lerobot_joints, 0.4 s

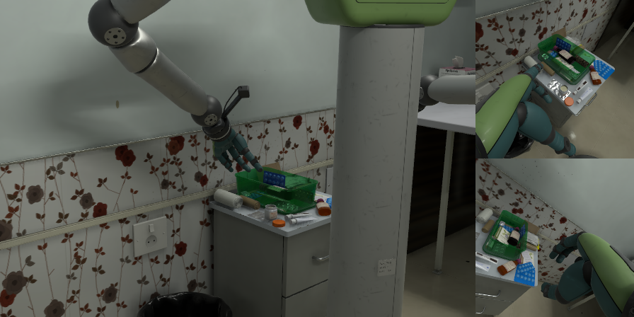R joints -24 21 -7 109 10 -24 8, 417 -234 253, 36 7 -93, 91 17 37, 44, tips 15 17 124, 23 76 125, 6 76 125, -10 40 66, -21 39 60. L joints 38 45 -93 89 11 -13 105, 421 103 193, -18 -61 -77, -98 7 17, 96, tips 15 12 123, 27 -146 94, 4 -81 125, -18 -145 97, -28 -104 102. Camera -1028 581 607, 93 -28 -25, -29 -96 1
{"right_j1.pos": -23.6, "right_j2.pos": 21.3, "right_j3.pos": -7.4, "right_j4.pos": 108.9, "right_j5.pos": 10.0, "right_j6.pos": -23.5, "right_j7.pos": 7.7, "right_grip.pos": 46, "right_thumb_x.pos": 15.0, "right_thumb_y.pos": 17.1, "right_thumb_z.pos": 124.1, "right_index_x.pos": 23.4, "right_index_y.pos": 76.1, "right_index_z.pos": 125.5, "right_middle_x.pos": 6.0, "right_middle_y.pos": 76.4, "right_middle_z.pos": 125.2, "right_ring_x.pos": -9.7, "right_ring_y.pos": 40.2, "right_ring_z.pos": 66.0, "right_little_x.pos": -21.2, "right_little_y.pos": 38.9, "right_little_z.pos": 59.8, "left_j1.pos": 37.8, "left_j2.pos": 44.5, "left_j3.pos": -92.7, "left_j4.pos": 88.9, "left_j5.pos": 10.9, "left_j6.pos": -12.7, "left_j7.pos": 104.7, "left_grip.pos": 100, "left_thumb_x.pos": 15.1, "left_thumb_y.pos": 12.4, "left_thumb_z.pos": 122.8, "left_index_x.pos": 26.6, "left_index_y.pos": -146.1, "left_index_z.pos": 93.9, "left_middle_x.pos": 4.0, "left_middle_y.pos": -80.8, "left_middle_z.pos": 125.3, "left_ring_x.pos": -17.7, "left_ring_y.pos": -144.8, "left_ring_z.pos": 97.3, "left_little_x.pos": -28.1, "left_little_y.pos": -104.4, "left_little_z.pos": 102.2}

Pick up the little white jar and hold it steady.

{"right_j1.pos": -16.5, "right_j2.pos": 14.5, "right_j3.pos": -12.6, "right_j4.pos": 103.0, "right_j5.pos": 5.4, "right_j6.pos": -29.7, "right_j7.pos": 5.8, "right_grip.pos": 46, "right_thumb_x.pos": 15.1, "right_thumb_y.pos": 17.7, "right_thumb_z.pos": 124.2, "right_index_x.pos": 23.4, "right_index_y.pos": 76.3, "right_index_z.pos": 125.5, "right_middle_x.pos": 6.0, "right_middle_y.pos": 76.6, "right_middle_z.pos": 125.2, "right_ring_x.pos": -10.3, "right_ring_y.pos": 40.3, "right_ring_z.pos": 65.8, "right_little_x.pos": -20.9, "right_little_y.pos": 38.9, "right_little_z.pos": 59.9, "left_j1.pos": 25.4, "left_j2.pos": 49.6, "left_j3.pos": -79.6, "left_j4.pos": 84.2, "left_j5.pos": 15.1, "left_j6.pos": 13.5, "left_j7.pos": 109.4, "left_grip.pos": 100, "left_thumb_x.pos": 15.0, "left_thumb_y.pos": 11.9, "left_thumb_z.pos": 123.1, "left_index_x.pos": 26.6, "left_index_y.pos": -144.0, "left_index_z.pos": 96.1, "left_middle_x.pos": 4.0, "left_middle_y.pos": -80.6, "left_middle_z.pos": 125.2, "left_ring_x.pos": -17.7, "left_ring_y.pos": -144.1, "left_ring_z.pos": 97.9, "left_little_x.pos": -28.2, "left_little_y.pos": -104.4, "left_little_z.pos": 102.2}
